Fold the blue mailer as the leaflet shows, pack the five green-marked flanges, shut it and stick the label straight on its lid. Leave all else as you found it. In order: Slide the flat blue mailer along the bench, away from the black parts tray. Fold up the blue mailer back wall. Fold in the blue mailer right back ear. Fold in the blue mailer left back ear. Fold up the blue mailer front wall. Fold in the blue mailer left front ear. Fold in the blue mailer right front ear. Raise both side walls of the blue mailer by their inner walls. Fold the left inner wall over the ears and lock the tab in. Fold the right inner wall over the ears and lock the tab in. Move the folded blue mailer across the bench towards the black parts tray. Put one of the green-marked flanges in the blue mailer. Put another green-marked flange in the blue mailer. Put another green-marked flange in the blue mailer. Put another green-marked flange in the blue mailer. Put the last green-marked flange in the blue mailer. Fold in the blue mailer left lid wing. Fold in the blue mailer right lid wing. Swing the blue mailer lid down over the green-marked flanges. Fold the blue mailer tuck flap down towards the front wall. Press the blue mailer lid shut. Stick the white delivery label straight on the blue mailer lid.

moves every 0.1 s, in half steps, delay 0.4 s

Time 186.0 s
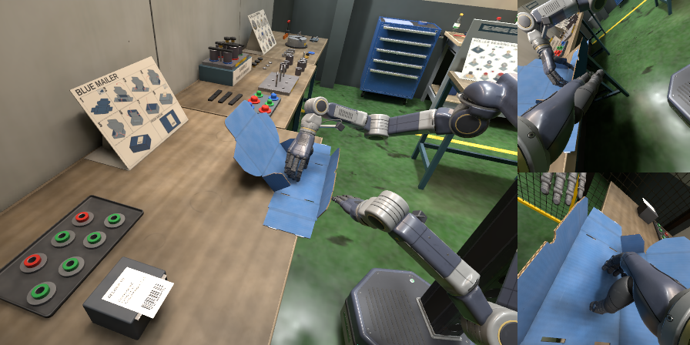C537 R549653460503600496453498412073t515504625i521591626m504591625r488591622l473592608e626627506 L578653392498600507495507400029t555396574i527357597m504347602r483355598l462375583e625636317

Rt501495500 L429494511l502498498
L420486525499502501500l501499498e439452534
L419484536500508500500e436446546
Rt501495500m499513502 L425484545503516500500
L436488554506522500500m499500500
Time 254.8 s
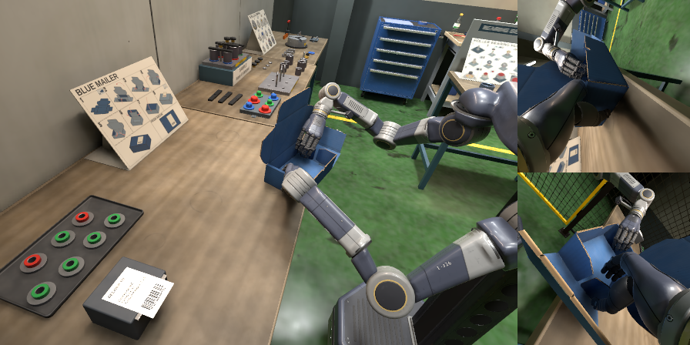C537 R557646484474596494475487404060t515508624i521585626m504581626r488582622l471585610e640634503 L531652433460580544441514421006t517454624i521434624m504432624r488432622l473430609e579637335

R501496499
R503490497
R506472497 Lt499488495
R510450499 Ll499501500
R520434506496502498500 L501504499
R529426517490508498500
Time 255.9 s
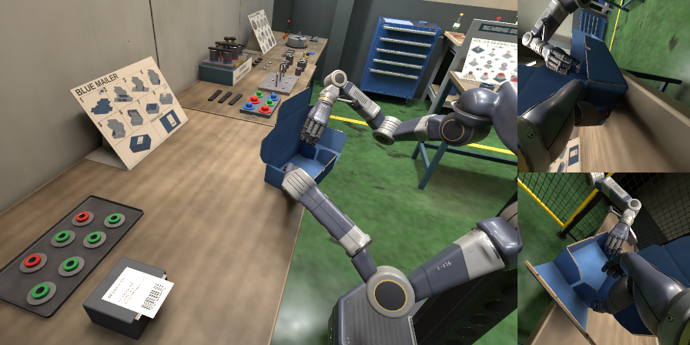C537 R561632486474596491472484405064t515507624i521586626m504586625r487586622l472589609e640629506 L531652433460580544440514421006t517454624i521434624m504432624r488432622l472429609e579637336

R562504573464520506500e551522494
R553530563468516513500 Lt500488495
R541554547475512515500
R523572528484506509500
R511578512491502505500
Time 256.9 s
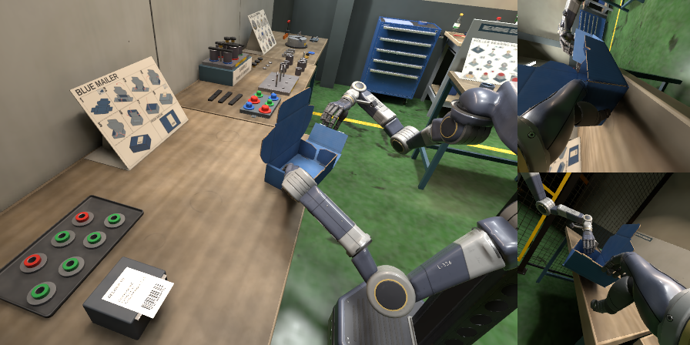C537 R585637515461579452450438439064t515507624i521586626m504586625r487587622l472589609e661639503 L531652433460580544440514421006t517454624i521434624m504432624r488432622l472430609e579637336

hold
R496496490503500497500
R489494483504498496500e501496504
R481492471507496496500
R475488464507494496500
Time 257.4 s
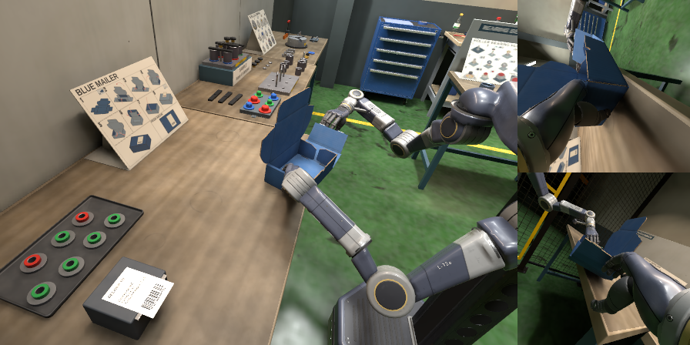C537 R585644515461579452450438439064t515507624i521586626m504586625r487587622l472589609e661641501 L531652433460580544440514421006t517454624i521434624m504432624r488432622l472430609e579637336

R472490458501494499500
R472492455497496503500
R472494455494496505500
R472492455493496507500
R472488455491498505500
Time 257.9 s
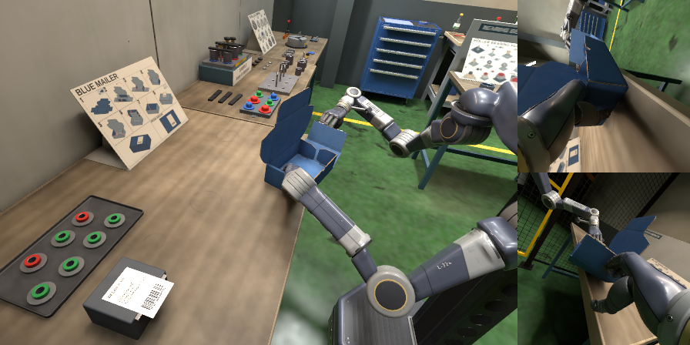C537 R580642507466582454451443435064t515507624i521586626m504586625r487587622l472589609e659641501 L531652433460580544440514421006t517454624i521434624m504432624r488432622l472430609e579637336

R472486455493498504500 Ll501502500
R472486455494500505500e491508490 Lt499489495
R472486455494500505500
R475486455 Ll500501500
R476488459497500503500i501502500
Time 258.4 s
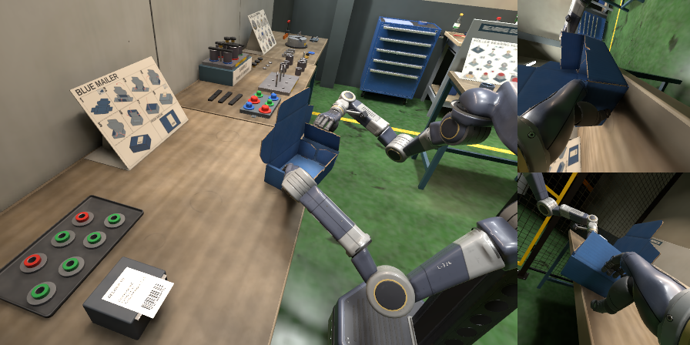C537 R572640495463577448455436437064t515507624i521585626m504586625r487587622l472589609e655645497 L531652433460580544440514421006t517454624i521434624m504432624r488432622l472430609e579637336

R481490468
R488494478
R495496488
Rm500501500 Lt500489496l499501500
Ri499499500
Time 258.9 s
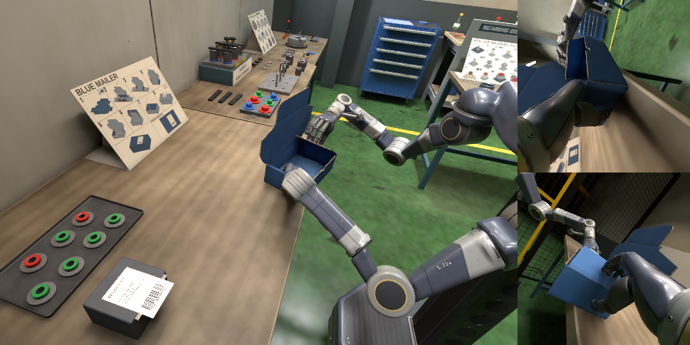C537 R565637485461574445457433440064t515507624i521586626m504586625r487587622l472589609e653647495 L531652433460580544440514421007t517455624i521434624m504432624r488432622l473430609e579637336

hold
R502500496501500499500
R503502494507502496500 Ll500502500
R503504492513502491500
R502506487523504484500
R502510485531504477500e499474525
R502514487534502474500
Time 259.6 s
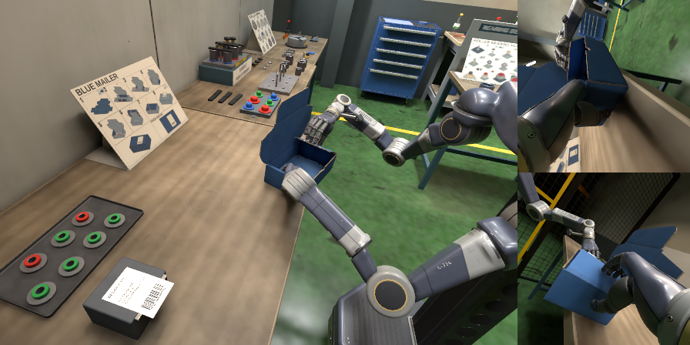C537 R564636483461574445457433439064t515507624i521586626m504586625r487587622l472589609e652647494 L531652433460580544441514421007t517455624i521434624m504432624r488432622l472430609e579637336

R502520493532502476500
R504530499526500481500
R508538503520500484500m501498501
R510540507516500488500
R509538510515500489500i501499500
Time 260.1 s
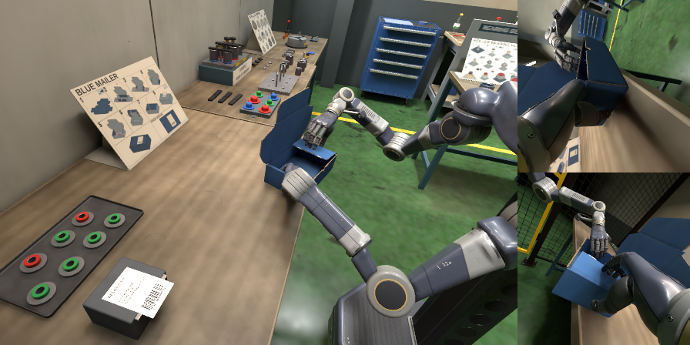C537 R565639481474590465446456428065t515507624i521586626m504588625r487587622l472589609e652643499 L531652433460580544440514421007t517455624i521434624m504432624r488432622l472430609e579637336

R509530510512500492500
R507520507507500496500m500497500
R506510503503500497500m500497499r501500500
Ri500498500
Rm499498499 Ll501502500
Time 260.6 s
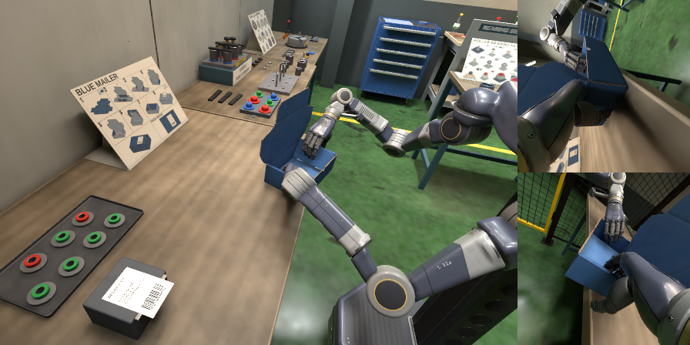C537 R567649484487598483441478422066t515507624i521587625m505588626r487587622l472589609e652641501 L531652433460581544440514421007t517455624i521434624m504432624r488432622l472430609e579637336

Rl501499500
R500500500501500499500t500504500i500499500m500499500r500496500l501500500
R496500496509496495500t500505500i499500500
R492500491515494489500t500505500m500500501r499495500 Ll500501500
R491500487518492487500t500505500m499500500r499501500e469466520
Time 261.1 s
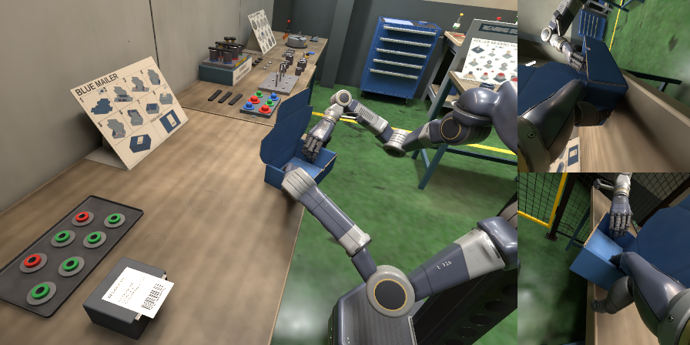C537 R567652485489598486441482421065t515507624i521586625m504587625r488587622l472590609e652641501 L531652433460581544440514421007t517454624i521434624m504432624r488432622l473430609e579637336

R491500487519492488500t500504500m499500500l500501500
R495498491t500504500m500500499
R499498496503498497500t500504500m501500500
hold
Rt500503500l499501500
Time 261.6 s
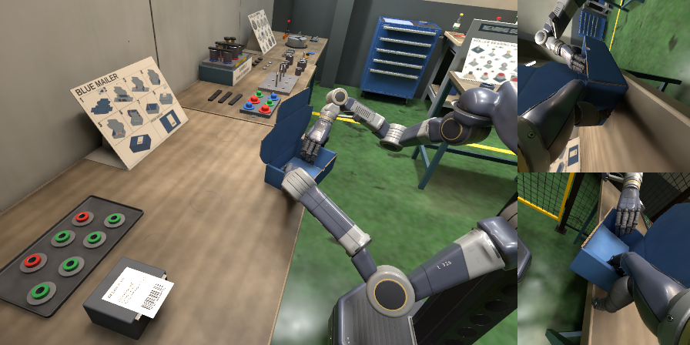C537 R566652483498600497444496417059t515513624i521587625m504587625r487585622l473590609e648636503 L531652433460581544440514421006t517454624i521434624m504432624r488432622l473430609e579637336

Rt500503500 Lt499490496
hold
Rt500502500 Ll499501500
Rt500502500
Rt500502500
Rt500502500 Ll500502499
R501500499499500501500t500502500
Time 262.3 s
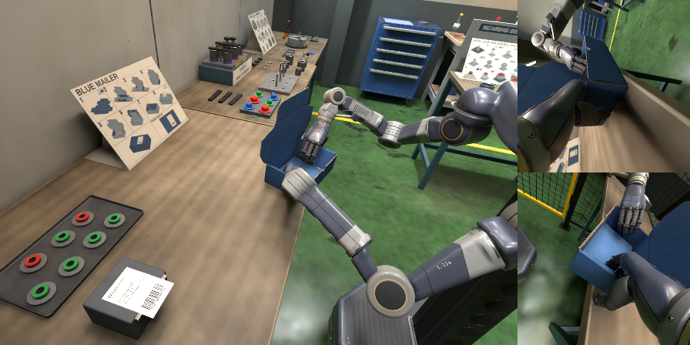C537 R565652483500600500445500416052t515520624i521587625m504587625r487586622l472591609e645634505 L531652433460580544440514421007t517454624i521434624m504432624r488432622l472429610e579637336

R501500499497500503500t500502500
R503502500496500504500
R503502500496500504500t500502500
R503500500497500503500
R501500499499500501500t500502500
hold
Rt499502500
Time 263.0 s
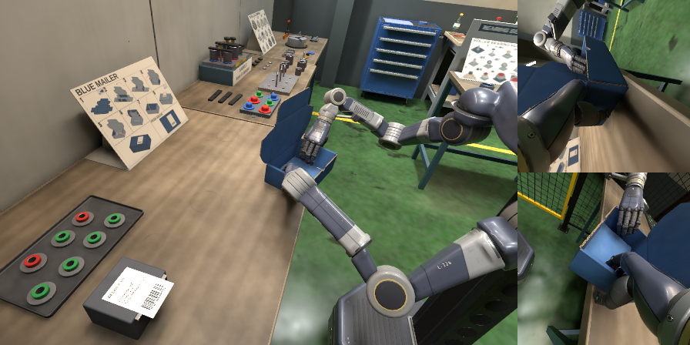C537 R565652483498600497445496416049t515523624i520587625m504587625r487586622l472591609e646635504 L531652433460580544440514421007t517454624i521434624m504432624r488432622l472430609e579637336

Rt499502500 Lr500504499
hold
Rt500502500
Rt500502500
Rt500502500
Rt500502500
Rt500502500
Rt500502500
R503500500499500501500t500502500
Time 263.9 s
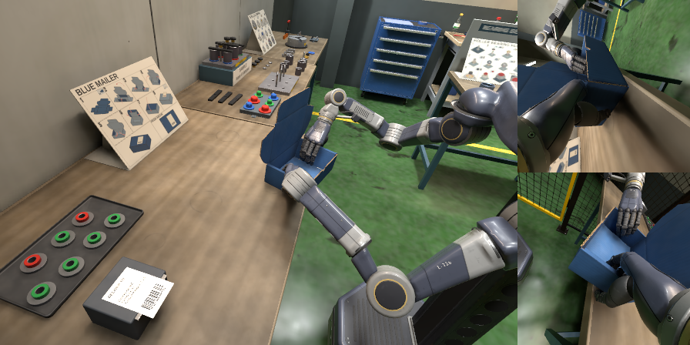C537 R565653483497600496445495416044t515528624i520587625m504587625r487586622l472591609e647636504 L531652433460580544440514421007t517454624i521434624m504432624r488432622l472430609e579637336

R504500504496500501500t500502500
R507500507494500503500
R508498509491500505500t500501500i501500500 Lr500504498
R508498506t500498500i500499500
R506498503497500503500t501507497i500494500m500497499r500499500
Rt502517493i500487500m500493499r501497500l500499500 Lr500503499l501502500
Rt503526489i500482499m500491499r501496500l500498501
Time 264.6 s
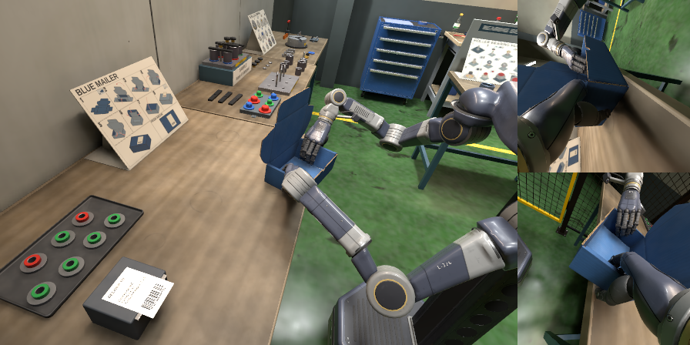C537 R566653484496600493446492416041t515532624i521588625m504588625r487586622l472591609e648636503 L531652433460580544440514421006t517454624i521434624m504432624r488432622l472430609e579637336

Rr500496500 Lm500501500
Rt501514494i499485498m500493499r500496499l500498501 Ll500501500
R503500500i499484498r500496499l500499500
Rt501514494m500492499r500496500
Rt502515493i500484498l500501500
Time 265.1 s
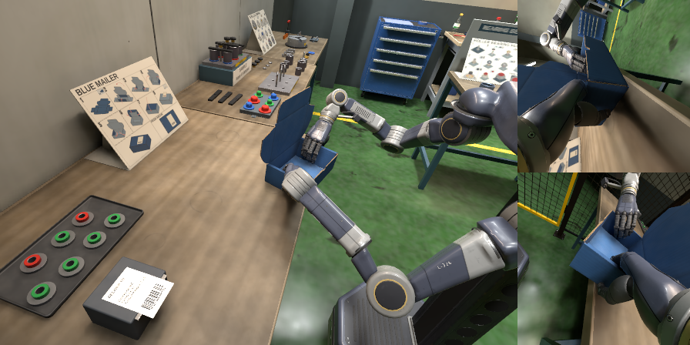C537 R567652485493599489446487417023t517545619i521583626m504583625r488583622l472589609e649638503 L531652433460580544440514421006t517454624i521434624m504431624r487432621l473430609e579637336

Rr500496500
Ri500484498l499504499
Rt502515493m500493499
hold
R504498502t502516493i499485498m500493499r500497500
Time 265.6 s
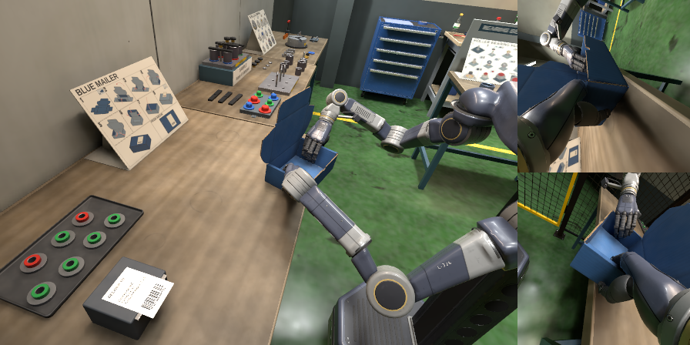C537 R567653485493599489446487417022t517545620i521582625m504582625r488581622l473585610e649638503 L532652433460580544440514421006t517454624i521434624m504432624r487432621l472429609e579637336

R504498504
R505498506
R507498507i500484498m500493499r500496500l500499500
hold
Rt501514493m500493499l500498500 Lt500491497
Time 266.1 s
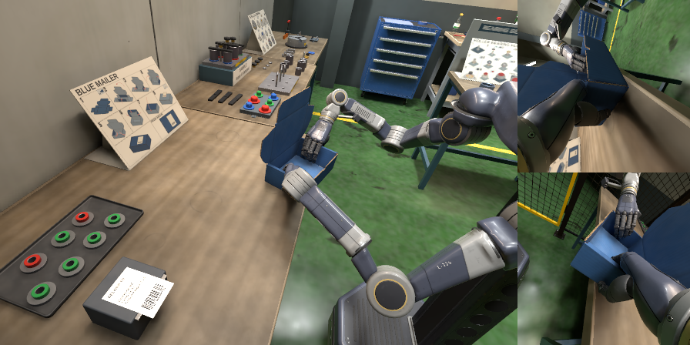C537 R567653485493599489446487417018t517547620i521580625m504580625r488579621l472589609e649638503 L531652433460580544440514421006t517454624i521434624m504432624r487432621l472429609e579637336

Rt501515492i499484497r500496499l500498501
Rm500493498l500497501
hold
Rm500494499l500499500 Li500504499l500502500
hold
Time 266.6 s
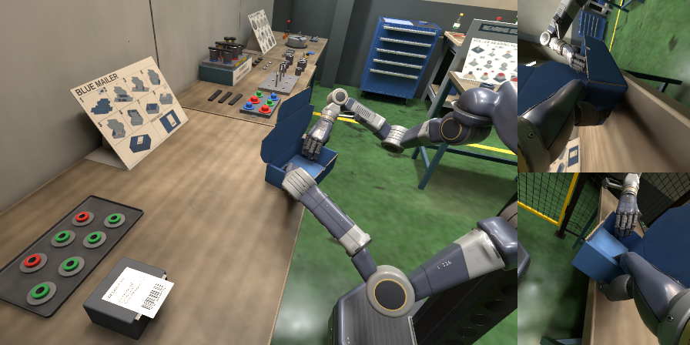C537 R568652486493599490447487416014t517549620i521578625m504578625r488577622l472588609e650638503 L532652434460580544440514421006t517454624i521433624m504431624r487431621l472429609e579637336

hold
Rm500494499l500499500
Lm500502499
hold
R504500504l500499500
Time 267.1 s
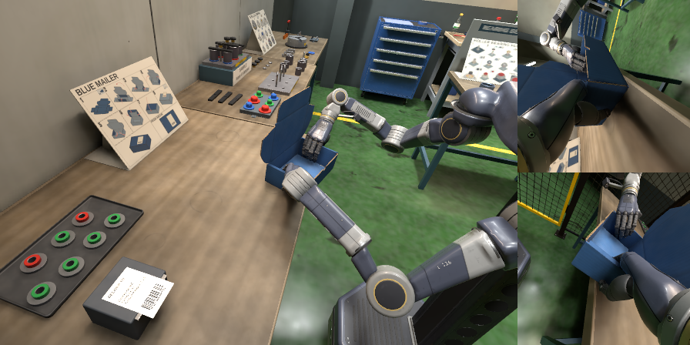C537 R568653486493599490447488416013t516549620i521577625m504577625r487576621l472587610e650638503 L532652434460580544440514421006t517453624i521433624m504431624r487431621l472429609e579637336

R505500506
R507498507
R507498507t502514493l500499500
hold
Ri500485497m500493498l500498500
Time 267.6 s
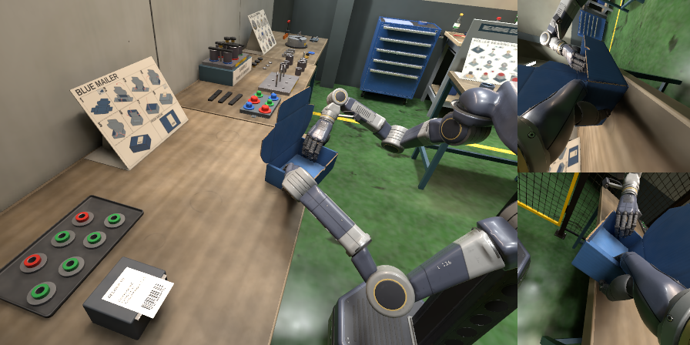C537 R568653486493599490447488416012t516550619i521577625m504577625r487576621l472587609e650638503 L532652434460580544440514421006t517453624i521433624m504432624r487431621l472429609e579637336

Ri500484497
Rl500498500
R503498506r500497500l500498500 Li500505499
hold
Rl500498500
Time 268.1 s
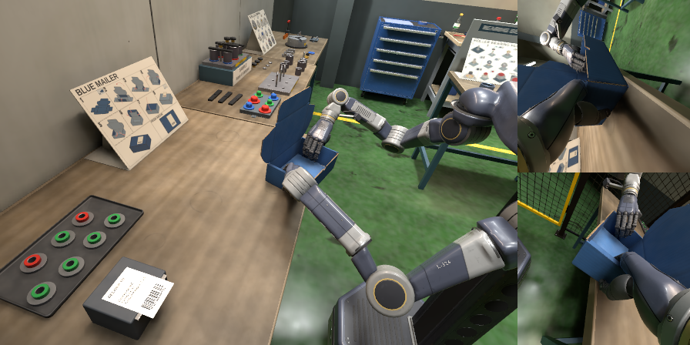C537 R568653486493599490447488416011t516551619i521577625m504577625r487576621l472586609e650638503 L532652434460581544440514421006t517453624i521433624m504431624r487431621l472429609e579637336

Rr500497500l500498500
R503498503l500498500
R499498499501502499500t502514493l500497501
R495498491504502496500r501496499
R491498484506502495500t502515492m500494499
R489498480506502497500t502516491l500501500 Lt500491496
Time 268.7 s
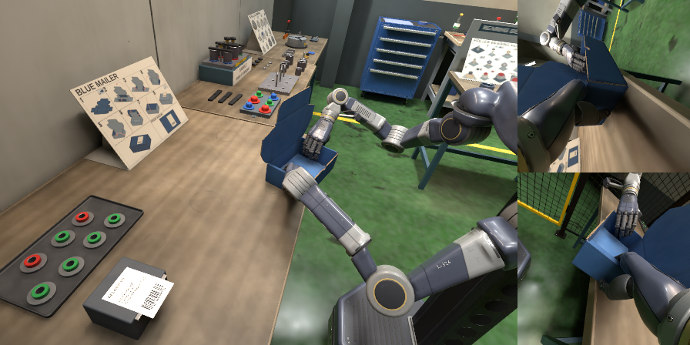C537 R568653487493599490447488416010t516551619i521576625m504576624r487575622l472583609e650638503 L532652434460581544440514421006t517453624i521433624m504431624r487431621l472429609e579637336

R489496480504500499500t502517491r500497500 Lm500501500
R492498483503500497500t503518490l500501500 Li500502499
R496498487t503519490i500491498m500498500r499498500 Lt501488495i500501500
Rm500499500r500498500
Rt503520489 Lt500487495
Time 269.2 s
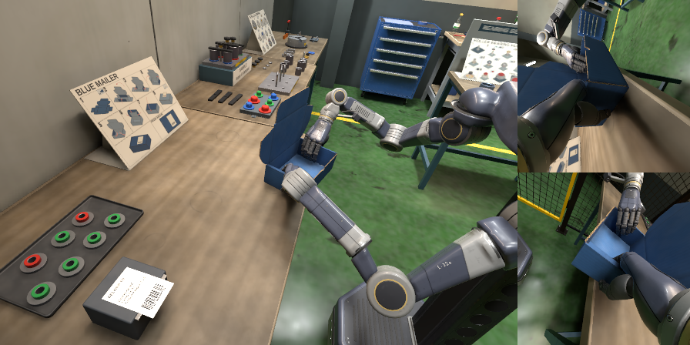C537 R566652485496600495445494417006t516550620i521571625m504572624r488572621l472581610e648636503 L531652433460580544441514421006t517455624i521435624m504433624r487432621l472430609e579637336

Rr500498500
R498498489501498507500t503515492i499494499m500500501
R496498487506500516500t502512494i499496499m500501500r500499500
R498498486512500525500t502511495i500497499l500501500e526520490
R498500486516500532500t502510496i500499500m500499500r500501500e536530483
R498500486518502538500t502510496m500499500r499500500e541540473 Ll500501500
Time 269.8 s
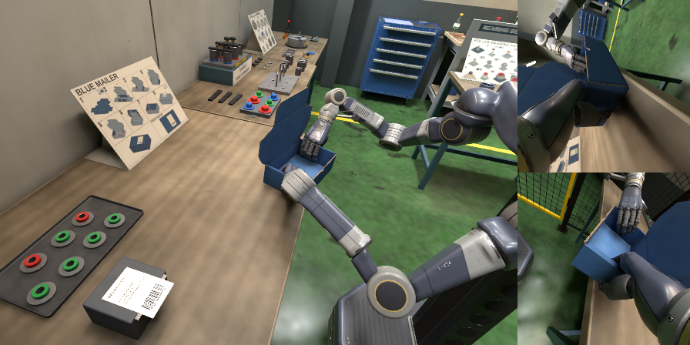C537 R566652484497600496445495417006t516549621i521570624m504571624r488570621l472582610e647636503 L531652433460580544441514421007t517456624i521435624m504433624r487433621l472430609e579637335

R496500484518502538500i500501500l500501500 Lr500501500
R498504486517500539500t501510496i500498500m500501500r500499500
R499512487515496540500 Lt499484493i499502499r500500501l500501500
R499514487511494536500t501510496r501500500l500501500
R498514489507494526500r500501500
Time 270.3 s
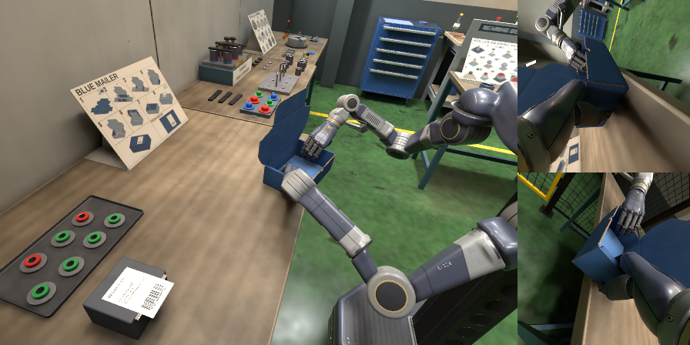C537 R564653484468594512445492417010t516545623i521569624m504571624r487570621l472583610e657645498 L531652432460580544441514420007t517456624i521435624m504433624r487433621l472431609e579637335

R496514490506494516500 Lt502484494i500501500r500502500
R495510491 Lt504485494
R493504493r500499500
R495498491t500512495 Lr500502499
R498496491 Lt504485494r500503499
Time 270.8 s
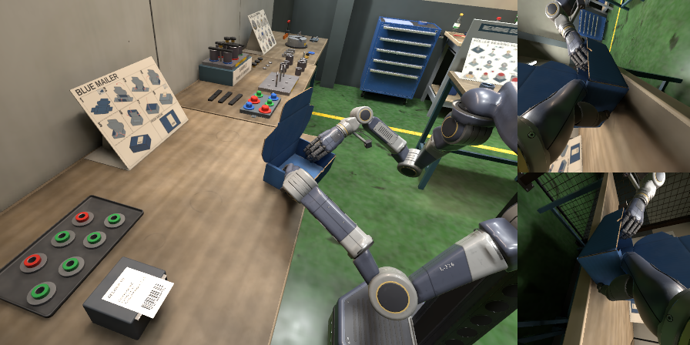C537 R564653483444581520449486415011t516543623i521568624m504572624r488570621l472585610e666655486 L531651432459580544441514421006t514456624i520435624m504433624r487433622l472431609e579637335

R498498491r500501500 Li500502499l499501500
Lr500502500
hold
Rr500499500 Li500502500l500502500
hold
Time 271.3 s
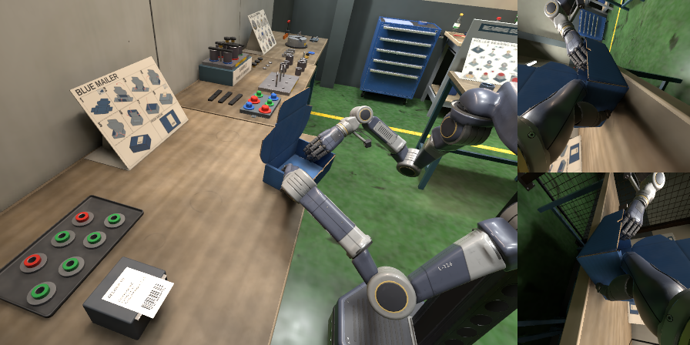C537 R564652483445581520450487414013t518542624i521568624m504572624r487569621l472585610e665654487 L531651432459580544441514421007t516456624i521435624m504433624r487434622l472431609e579637335

hold
Rr500501500
Lt503485494
hold
Rr500499500
hold
hold
Rr500501500 Lt504485494l499501500
hold
hold
Rr500499500 Ll500501500
hold
hold
Rr500501500
hold
Lr500502499
Rr500499500
hold
hold
Rr500501500
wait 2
Rr500499500
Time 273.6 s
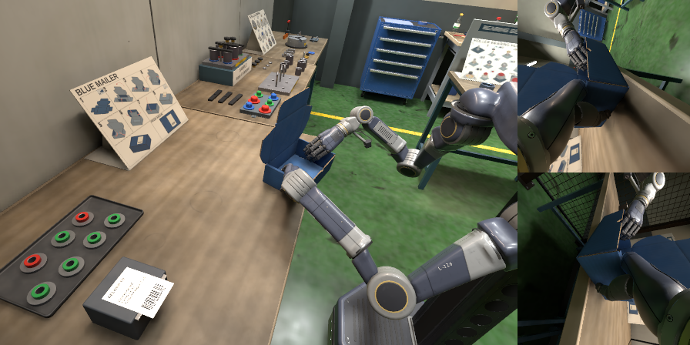C537 R564652483444581520450487414013t519542624i521568624m504572624r487570621l472585610e665654486 L531651432459580544441514421007t517456624i521435624m504433624r487434622l472431609e579637335

hold
hold
Rr500501500
hold
hold
Rr500499500
hold
hold
Rr500501500
hold
hold
Rr500499500
Rr500499500 Lt505486494
Lt505486495
Rr500501500
Lt504486495
hold
Rr500499500
hold
hold
Rr500501500
hold
hold
Rr500499500
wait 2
Rr500501500
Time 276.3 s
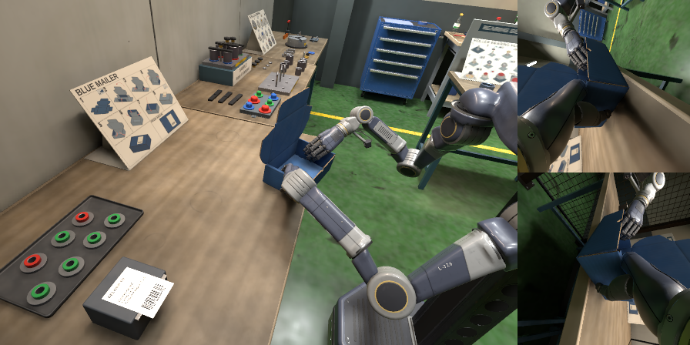C537 R564652483444581520450487414013t519542624i521568624m504572624r487569621l472585610e665654486 L530651432459580544441514421007t517456624i521436624m504433624r487434622l472431609e579637335

hold
hold
Rr500499500
hold
hold
Rr500501500
hold
hold
Rr500499500
hold
hold
Rr500501500
hold
hold
Rr500499500
hold
hold
Rr500501500
hold
hold
Rr500499500
hold
hold
Rr500501500
hold
hold
Rr500499500 Lt503486495
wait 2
Rr500501500
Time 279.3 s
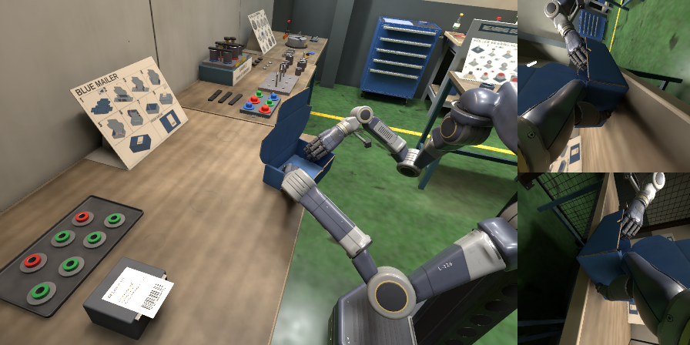C537 R564652483444581520450487414013t519542624i521568624m504572624r487570621l472585610e665654486 L531651432459580544441514421007t517456624i521436624m504433624r487434622l472431609e579637335

hold
hold
Rr500499500
hold
hold
Rr500501500
hold
hold
Rr500499500
hold
Lt504486495
Rr500501500
hold
hold
Rr500499500
hold
hold
Rr500501500
hold
hold
Rr500499500
hold
hold
Rr500501500
hold
hold
Rr500499500
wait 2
Rr500501500
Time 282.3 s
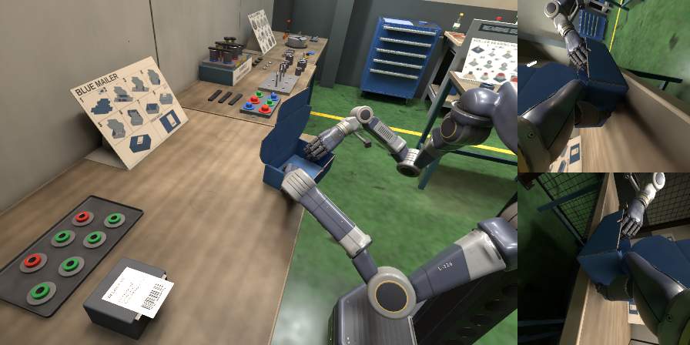C537 R564652483444581520450487414013t519542624i521568624m504572624r487569621l472585610e665654486 L531651432459580544441514421007t517456625i521436624m504433624r487434622l472431609e579637335

hold
hold
Rr500499500
hold
Li500501500
Rr500501500
hold
hold
Rr500499500
hold
hold
Rr500501500
hold
hold
Rr500499500
Ll500502499
hold
Rr500501500 Li500502499
hold
hold
Rr500499500
hold
hold
Rr500501500
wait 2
Rr500499500
hold
Li500501500
Rr500501500
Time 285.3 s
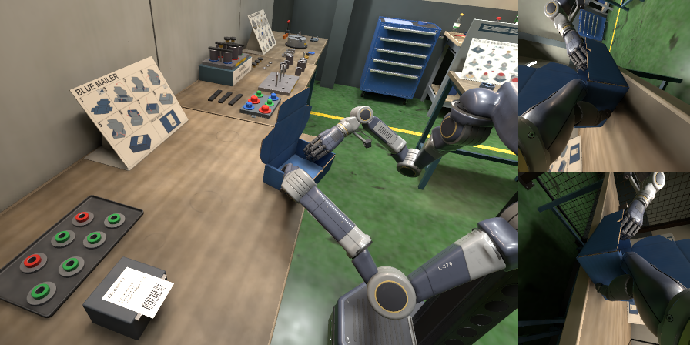C537 R564652483444581520450487414013t519542624i521568624m504572624r487569621l472585610e665654486 L530651432459580544441514421007t517456625i521436624m504433624r487434622l472432609e579637335

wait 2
R496498493497498497500t499516493i500499499m500499500r500499500
R495498494492498488500t500525488i500493498m500497499r500498499
R493498495487498477500t501526486i500493498m500496499
R493496495483498467500t502527486i500493498m500495499r500497499 Lt502486494
R492494494480500464500t502526487i500492498e454448551
R493496493480500464500i500491498e453450543
R496498493480496464500 Lt498483493l500500501
R497498494479494465500 Lr501501500
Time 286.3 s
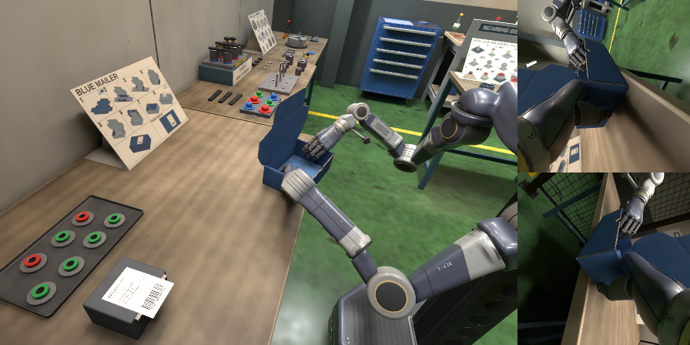C537 R563652484454587515449488415008t517544623i521566624m504569624r487569621l472585610e662650492 L530652432459580544441514421007t519457625i521435624m504433624r487434621l472432609e579637335

R499496496481496474500
R501496499485496484500t503525488i499489497m500497500r500498500
R506498503488498492500t504524488m500497499 Li500502499
R508498506492500500500m500496499 Lr500502499
R508498506493500504500i500487496r500497500 Lt500485494
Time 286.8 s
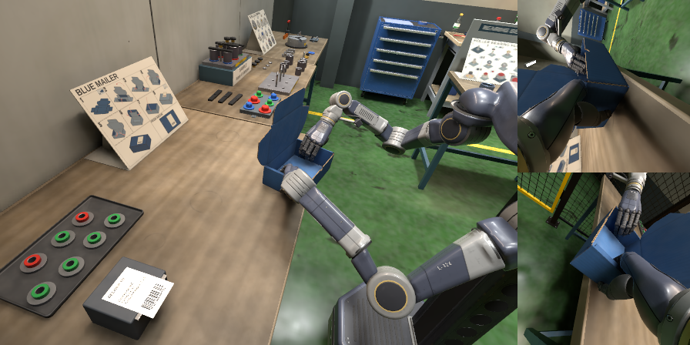C537 R564653484486599498446491416005t516547622i521566624m504567623r487567620l472585610e650638503 L530652432460580544441514421007t518457625i521436624m504433624r487434621l472432609e579637335

R508498506i500486495 Lr500503499
R504498504496500501500 Lr500503499
R503498503m500495498r501496499l500499500 Li500504499
hold
hold
